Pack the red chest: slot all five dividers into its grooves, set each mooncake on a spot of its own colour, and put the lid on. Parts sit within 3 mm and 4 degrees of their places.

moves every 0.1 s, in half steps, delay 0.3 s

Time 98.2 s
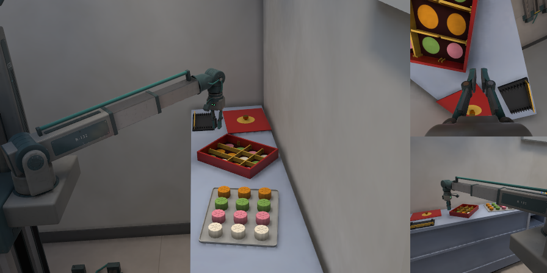C526 R500711720500600499408500538010e479657708

R435504633500472500500
R435506633500472500500
R436508631500472500500
R440510624502472501500
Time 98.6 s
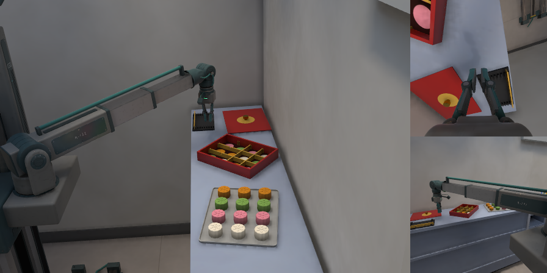C526 R490711741500600500403500524010e471657726

R444512615502474501500
R452516597502478501500
R464520578500484500500
R475520553500490500500
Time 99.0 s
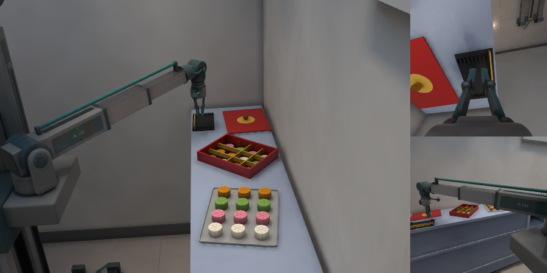C526 R481713761500600500400500509010e463658745

R486520529
R494514513
R498510504
hold
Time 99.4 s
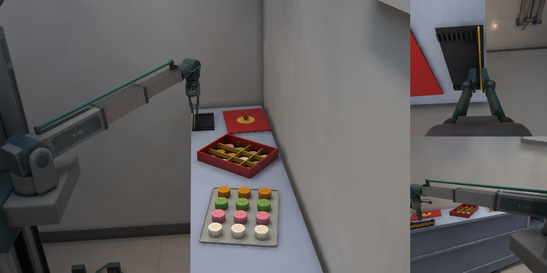C526 R475716773500600500400500500010e459661754

hold
hold
hold
R500512500
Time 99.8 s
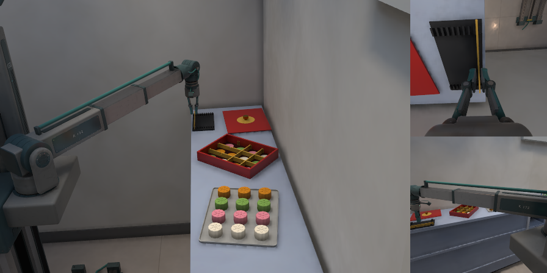C526 R475717774500600500400500499010e459662754

R500526500
R500542500
R500550500
R500544500
R500532500
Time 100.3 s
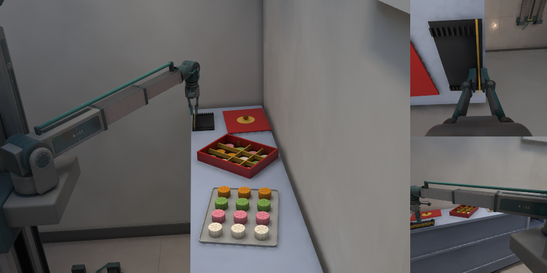C526 R475720774500600500400500500010e459665754

hold
hold
hold
R500502500500500500490
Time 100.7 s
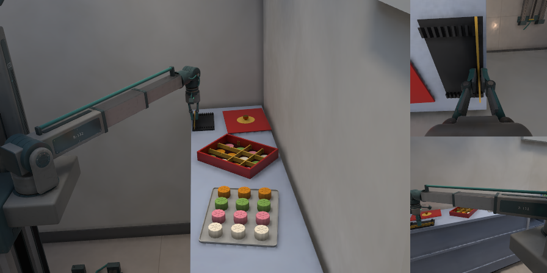C526 R475726774500600500400500500010e459670754

hold
hold
R500500500
hold
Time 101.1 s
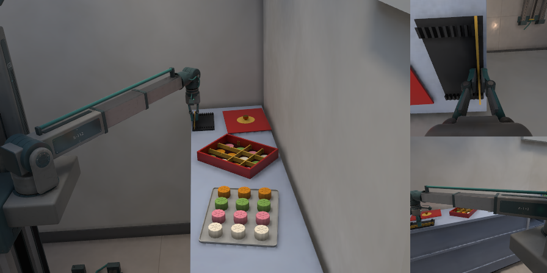C526 R475727774500600500400500500007e459670754

hold
hold
hold
R500486500
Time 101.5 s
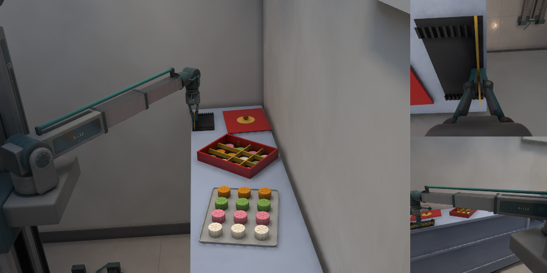C526 R475727774500600500400500500003e459670754

R502470496
R507446481
R516432461500504500500
R529432429500508500500
R539442403500514500500
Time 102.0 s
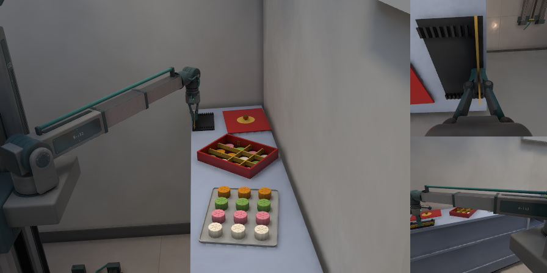C526 R475723773500600500400500500003e459667754

R547458381500522500500
R549470371500526500500
R551478367500530500500
R551482367500530500500
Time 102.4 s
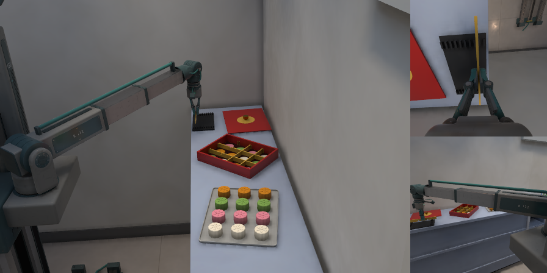C526 R479714763500600500400500504003e463659742

R552486365500532500500
R554488366497532501500
R552492365497532501500
R554494366498532499500
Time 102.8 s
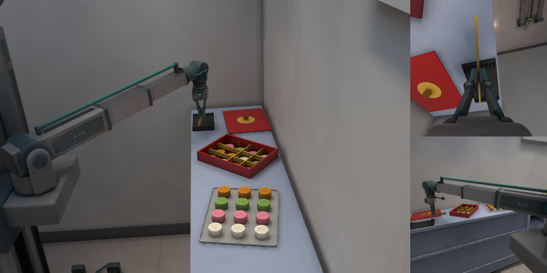C526 R487710742500600501402500520003e470656722

R552496365500532500500
R552496365500532500500
R552500365500532500500
R551504367498532499500
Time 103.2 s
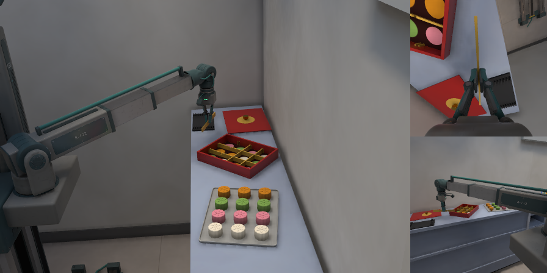C526 R496709719500600500408500539003e477655704

R550508375498530499500
R544512386498528499500
R538516405500524500500
R529520423500520500500
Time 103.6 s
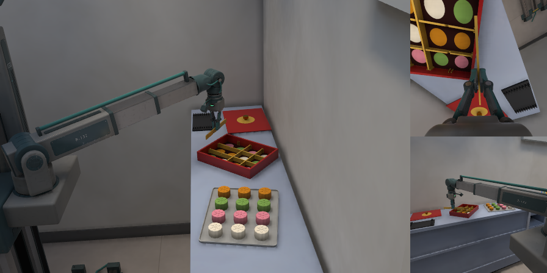C526 R503709701500600500415500552003e483655685

R519522449
R511524472
R505524489
R502522496
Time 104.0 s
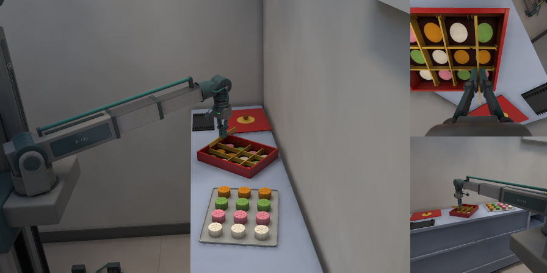C526 R509712686500600500422500563003e488658673

R500516500
hold
hold
hold
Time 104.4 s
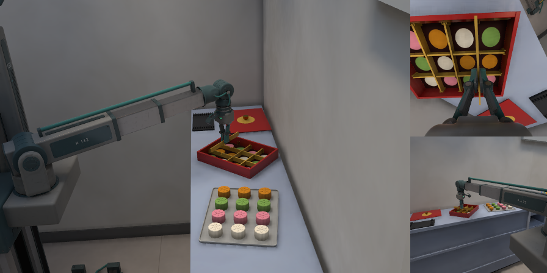C526 R510716683500600500423500564003e488661672

hold
R500502500
R502506501
R502510501
R502514501
R500516500
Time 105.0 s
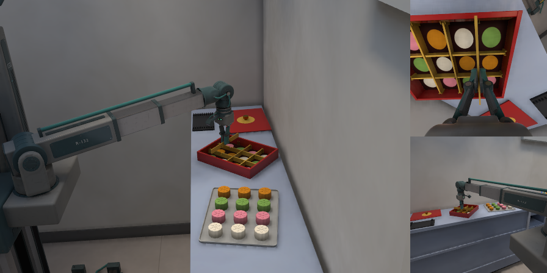C526 R510716683500600500423500564003e488661672

R500516500
R500516500
R500516500
R499516502
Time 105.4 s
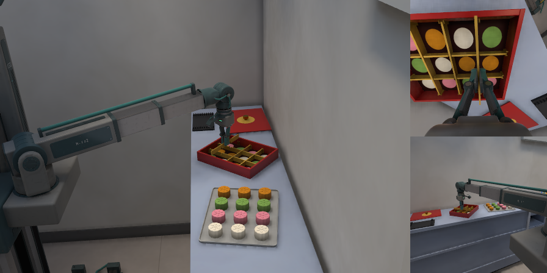C526 R510718684500600500423500564003e488663672

R499516502
R500514500
R500514500
R500514500
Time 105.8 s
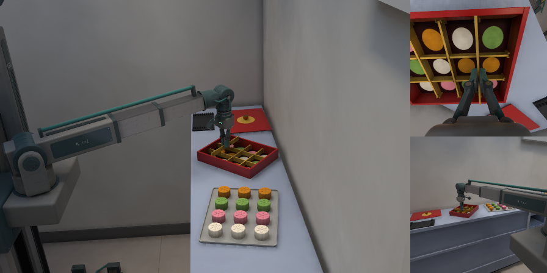C526 R510721684500600500423500564003e488665672

R500516500
R500516500
R500516500
R500516500
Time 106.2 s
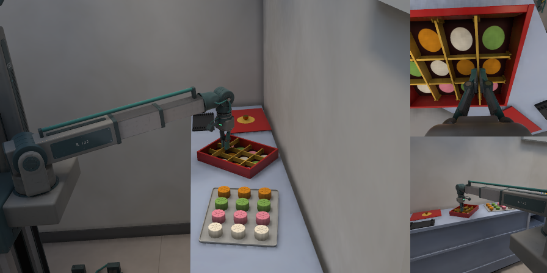C526 R510723684500600500423500564003e488667672

R500516500
R500514500
hold
hold
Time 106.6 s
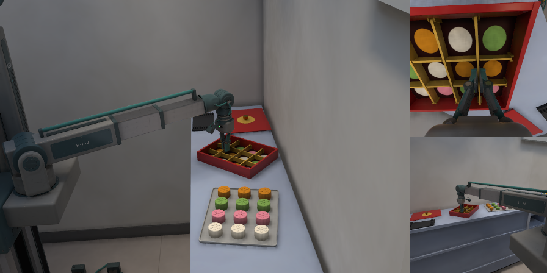C526 R510725684500600500423500564003e488670672

hold
R500502500500500500510
R500502500500500500506
hold
hold
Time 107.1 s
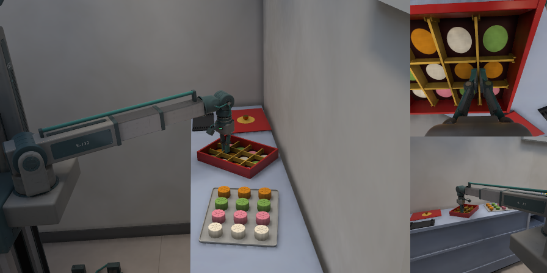C526 R510727684500600500423500564003e488670672

hold
hold
hold
hold
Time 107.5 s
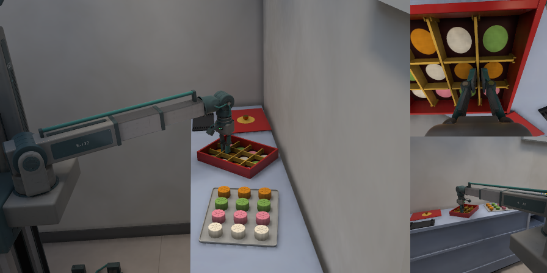C526 R510727684500600500423500564012e488671672

R500486500
R499470497500502500540
R498446481500504500540
R496432461500506500540
R495438425500510500540
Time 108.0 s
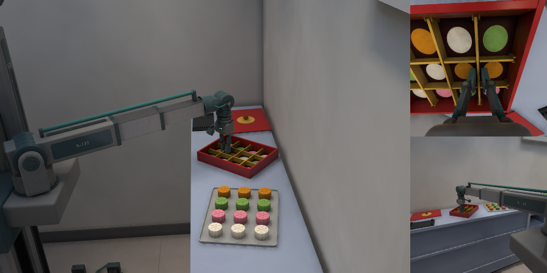C526 R510724683500600500423500564013e488669672

R493452393500516500532
R491470368500524500500
R489480358500530500500
R489486354500534500500
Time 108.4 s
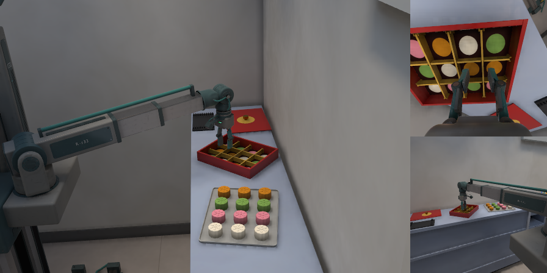C526 R510716674500600500426500568053e487661664

R489490354500534500500
R490492352500534500500
R489494354498534499500
R489496354498534499500
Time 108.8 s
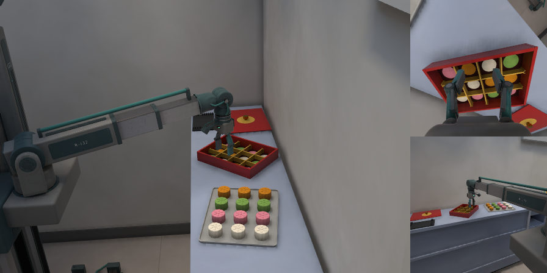C526 R508713652500600501439500579058e485659644

R489498354497536501500
R489500354499536502500
R492502353500536500500
R489504354500534500500
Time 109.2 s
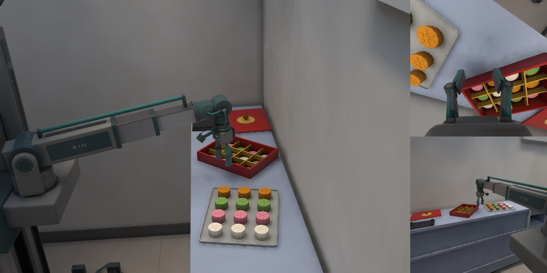C526 R506712626500600500457500590058e482658624

R491506354498534499500
R489508362498532499500
R490512374498532499500
R493514393500528500500
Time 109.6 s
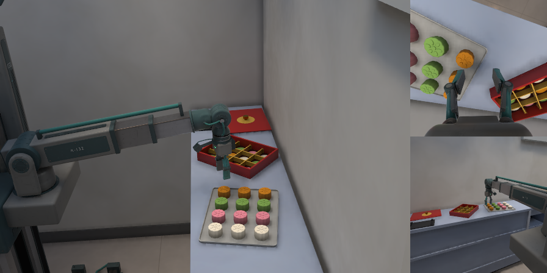C526 R505713606500600501472499596058e480659604

R493518415499522502500
R496518443
R497518468
R500514487498502499500
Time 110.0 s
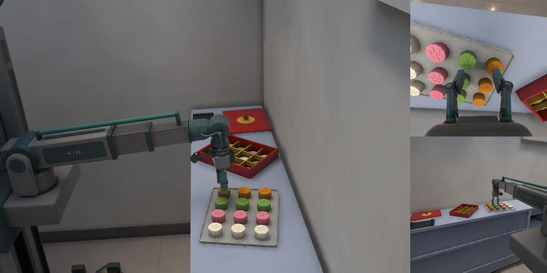C526 R504715587500600501489499599058e479660589

R500510496
hold
hold
hold
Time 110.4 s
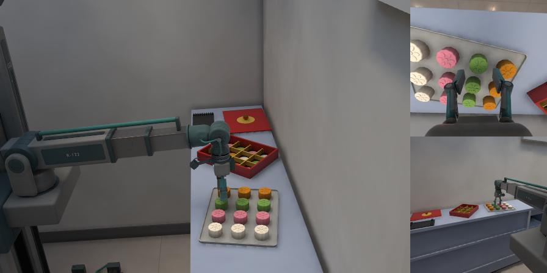C526 R504717584500600500490500600058e479662586

R500512500
R502524501
R502534501
R502534501
R500528500
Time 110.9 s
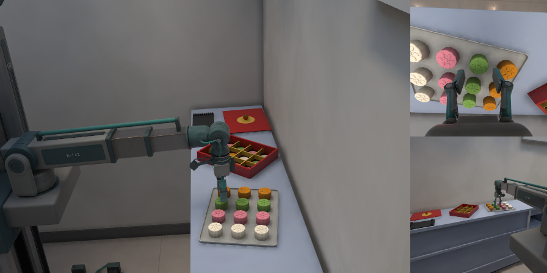C526 R503718584500600500490500600058e479664586

R500518500
R500510500
hold
hold
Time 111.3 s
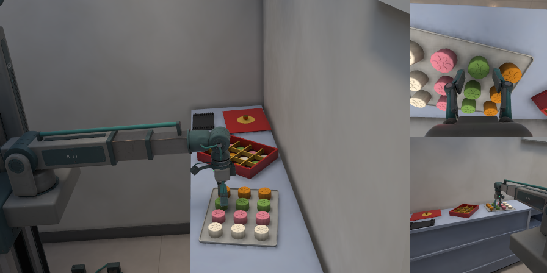C526 R504724584500600500490500600058e479668586

R500500500500500500483
hold
hold
hold
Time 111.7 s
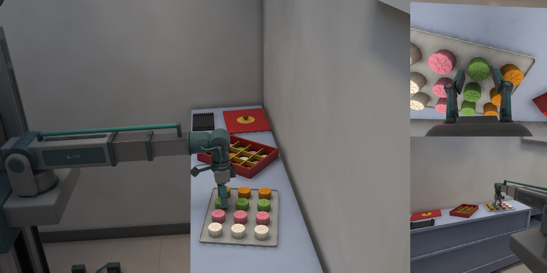C526 R504724584500600500490500600058e479668586

hold
R500500500500500500496
hold
hold
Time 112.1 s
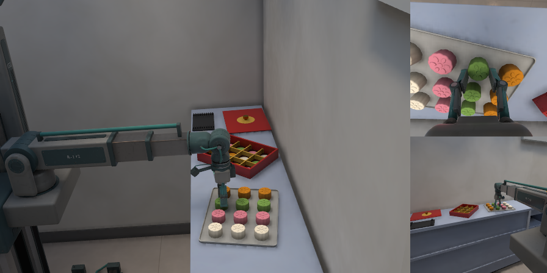C526 R504724584500600500490500600043e479668586

R500486500
R498470504
R497446525
R495432553
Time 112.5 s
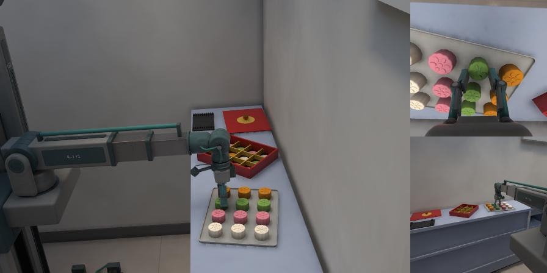C526 R504724584500600500490500600042e479668586

R493434590
R490444617
R487460637
R487470646
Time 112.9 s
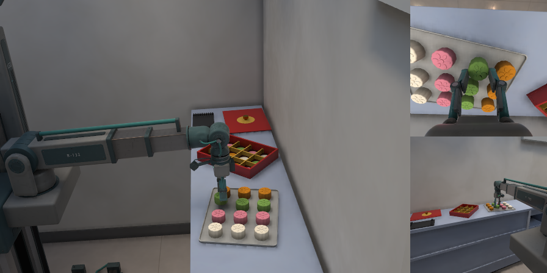C526 R503716589500600500490500600042e478660592

R486478648
R487482651
R487486651
R487488651
